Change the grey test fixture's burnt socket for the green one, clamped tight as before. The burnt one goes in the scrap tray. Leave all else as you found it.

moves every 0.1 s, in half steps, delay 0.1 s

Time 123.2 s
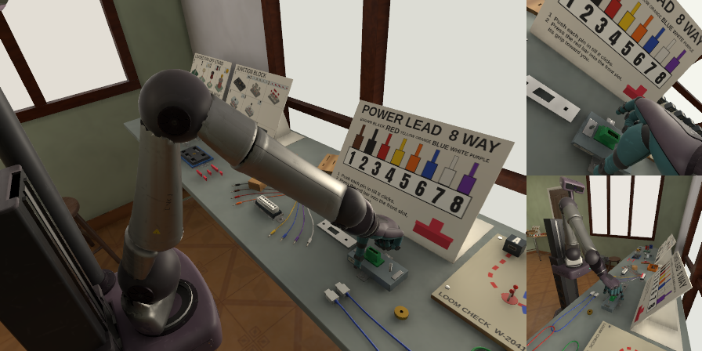C531 R551647394501600501583499556069t515489624i515603624m506545572r490541562l479539557e468533362

Rr500500502
Rr500500502
Rr500500502
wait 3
R499492497t500503501i500495502
R498484499t500511501i500482497
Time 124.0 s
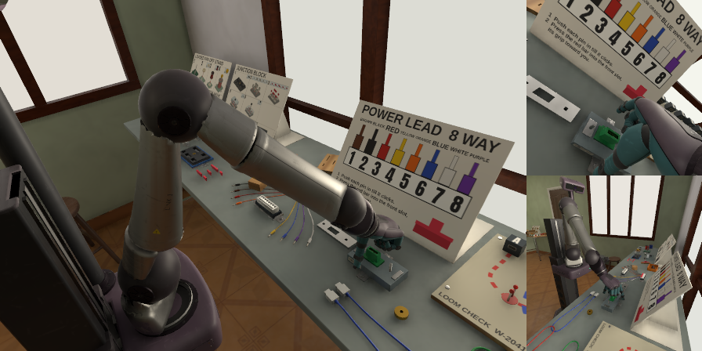C531 R551647394501600501583499556071t515488623i515605624m506543574r490541566l479539559e468533362

R498470499t500511501i500483498
R497462503t499511499i500489492
R491464514t500509495i501490485
R483472526t500511489i500496493
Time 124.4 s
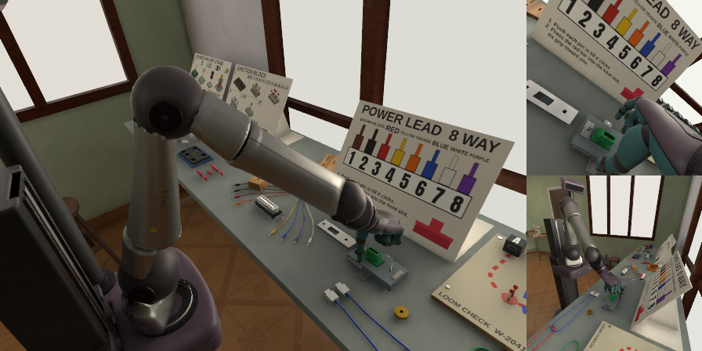C531 R551642394501600501583499556047t515502624i515585619m506543574r490541566l479539559e465532363

R469484551t501512484i501497493
R456492570499498502500t501508494i500498498
R445496591t499502503i501493495m500500498r500500498l500501498
R440500600t500500498i500499498m500500501r500499500l500501500
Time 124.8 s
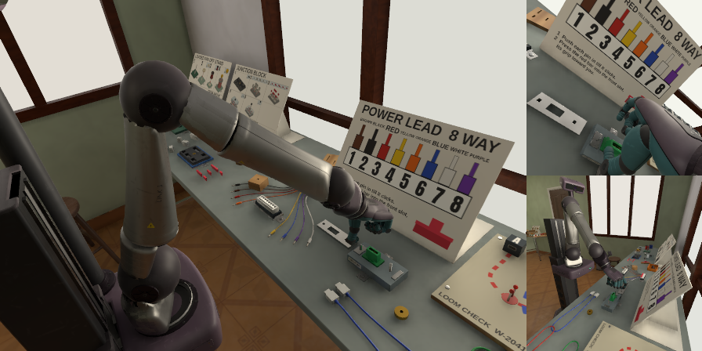C531 R546640403500600501582499557030t516515612i516578609m506543574r490541566l479539559e461531366

R440502598500498500500t499499498i500501501m500500501
R447510586t500504494i500498499m500500499r500500499l501500500
R458526564500498500500t499498500i500500499m500501500r500500501l500499500
R471542545t500501500i501498498m500500499r500501500
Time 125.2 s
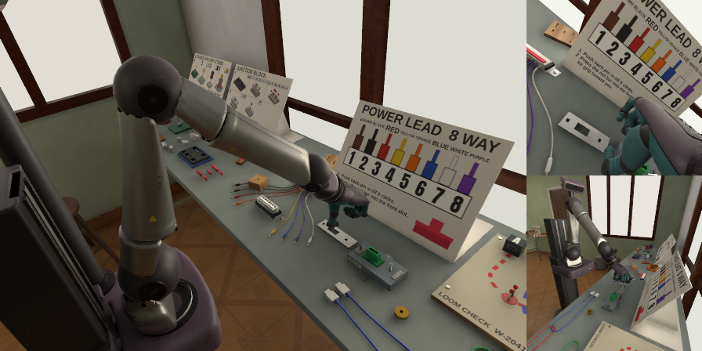C531 R536641419500600500582500557028t516517609i516575607m506544573r490540565l479539559e456530373

R481554525t501499497i500502500m500500501r500500501l500500501
R492558512t501501497
R497554503
R498544499500500500500
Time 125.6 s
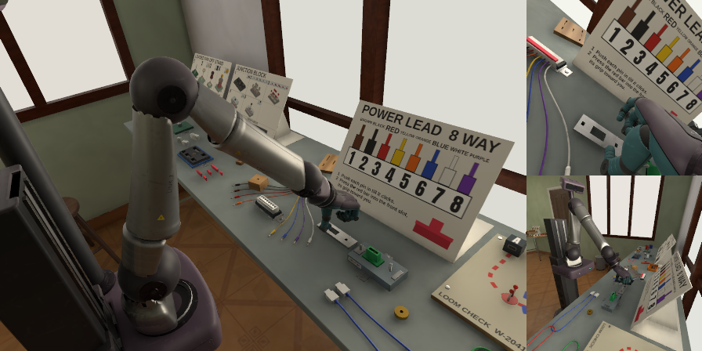C531 R534649423500600500582500558029t516516607i516577607m506543574r490540566l479539560e461532375

R498532499
R498520499
R498510499
hold
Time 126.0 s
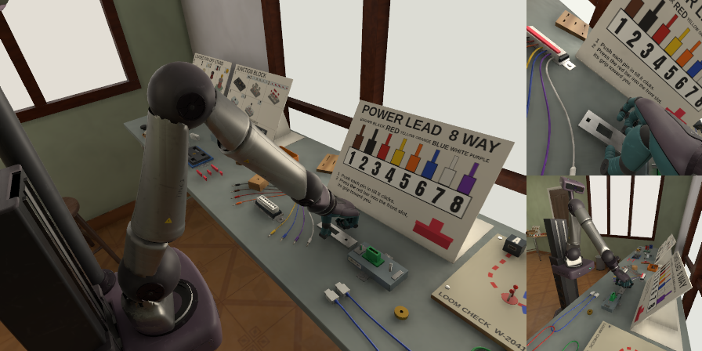C531 R534654423500600500582500558029t516516607i516577607m506543574r490540566l479539560e467534373

hold
hold
R501512498t500506499i500495500
R501524498
R501528498i500495500
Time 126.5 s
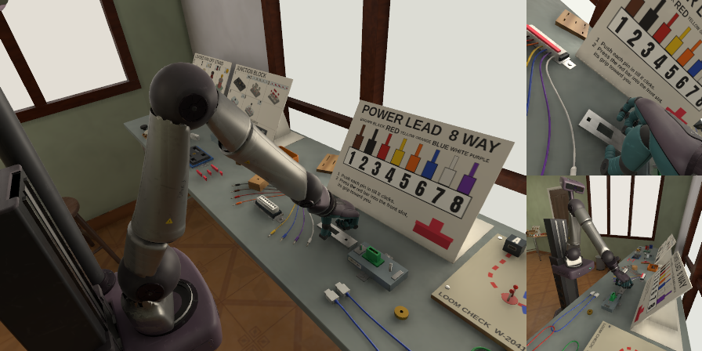C531 R534656423500600500582500558024t516519607i516575607m506543574r490540566l479539560e470535373

R499522497i501495501
Ri501495500
Rt500497500i501495500
R498502499t500499500i500498500
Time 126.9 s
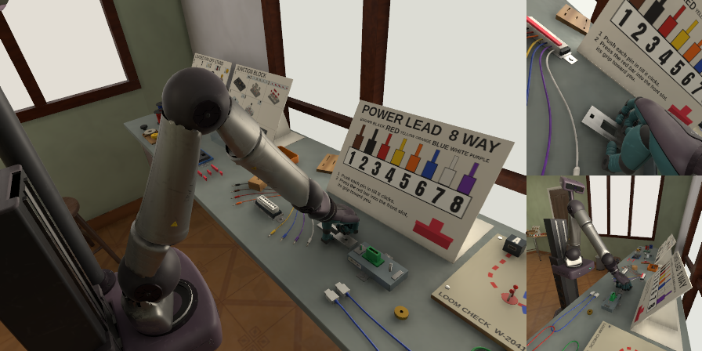C531 R534659423500600500582500558019t516522606i517569608m506543574r490540566l479539560e473536371

Rt500503499i500497499m500500499r500500499l500500499
Rt501506499i501496499m500500497r500500497l501500497
hold
R498494499t501505499i501494499m500500497r500500497l501500497
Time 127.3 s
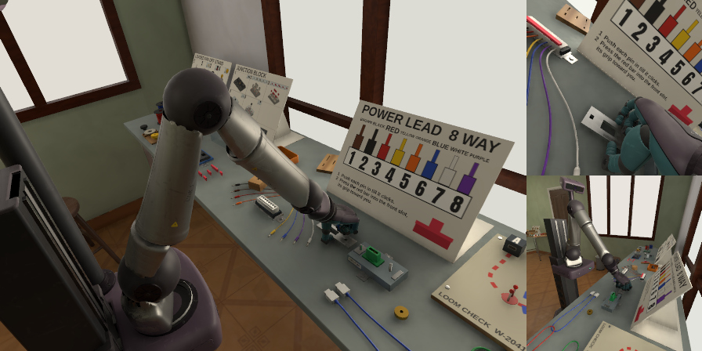C531 R534659423500600500582500558018t516523606i517568607m506544573r490540565l479539558e473536371

R498486499m500500497r500500497
R498480499i500494498m500500497l500500498
R501472498m500500497r500500497l500500498
R501460498
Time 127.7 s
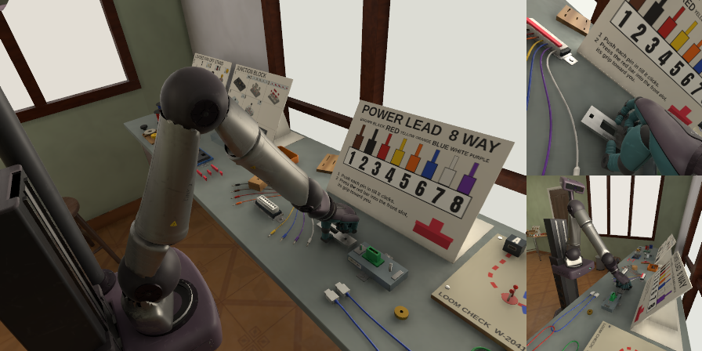C531 R534658423500600500582500558017t517523607i517568608m506544569r491540561l479539555e471536372

R501450498t499504498m500500497r500501497l500501498
R501442496
R504440489m500500497r499501498l500501498
R516444470
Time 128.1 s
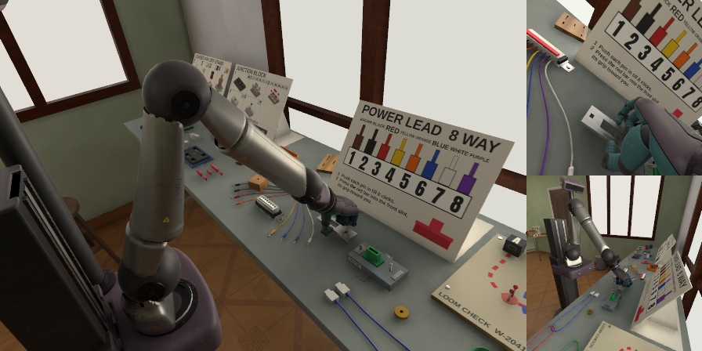C531 R534651423500600500582500558017t517523607i517568608m506544565r491541558l479540553e464533374

R529452444
R547468414m500501499r500502499l500501499e499496466
R561482392
R566492381
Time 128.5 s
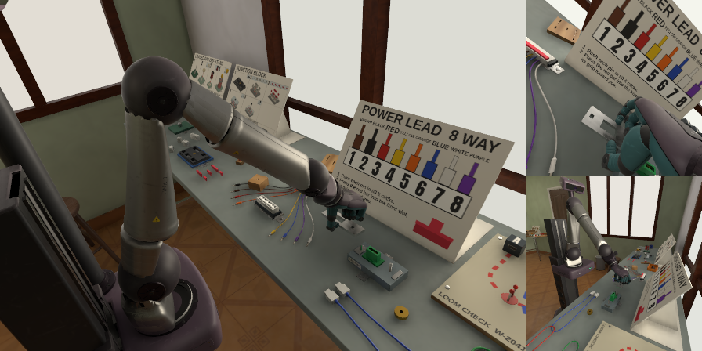C531 R538643415500600500582500558017t517523607i517568608m506544563r490541557l478541551e459531371

R566498381
R556502398
R543506421
R525512449
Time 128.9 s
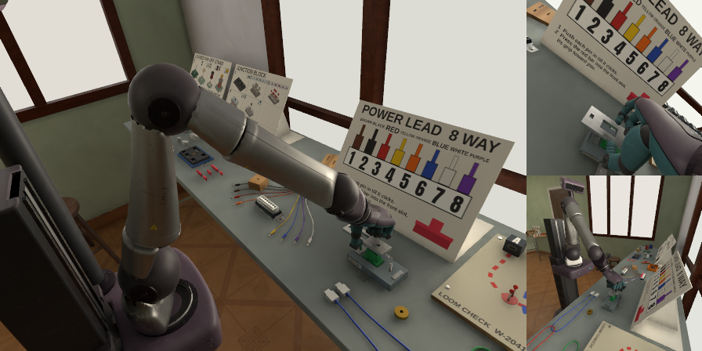C531 R549643397500600500582500558018t517523607i517568608m506545563r490543556l478542551e464532364

R514512471
R504510487
hold
hold
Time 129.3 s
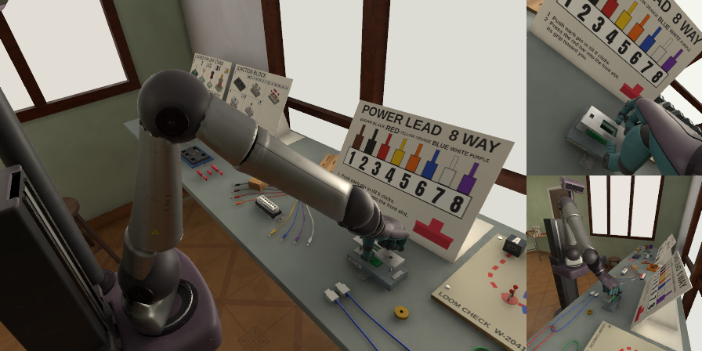C531 R552645391500600500582500558018t517523607i517568608m506545563r490543556l478542551e468533361

hold
R500500500502498501500
R500502500504496501500
R501508498
R499518497
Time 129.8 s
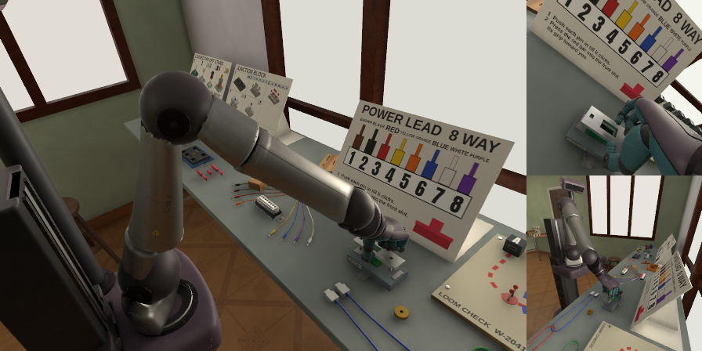C531 R552645391500600501581500558018t517523607i517568608m506545563r490543556l478542551e469534360

R499526497
R498532499
R498530499
R498528499
